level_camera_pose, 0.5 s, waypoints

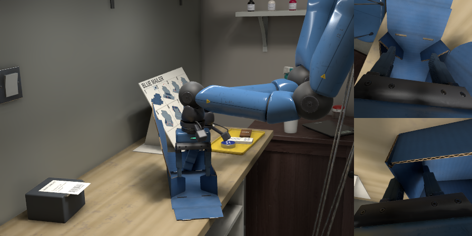R 18 507 1402, -33 94 11, 4 13 -99, 40. L 32 470 1223, -1 100 0, -100 -1 -4, 70. Base. Camera 541, -1 25 97, 100 3 0
R505627600467594511504513401040 L508617556499600500400499496070 B500500500

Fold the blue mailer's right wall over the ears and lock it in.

R497626603428568516503526403017 L508621556500600500400500497071
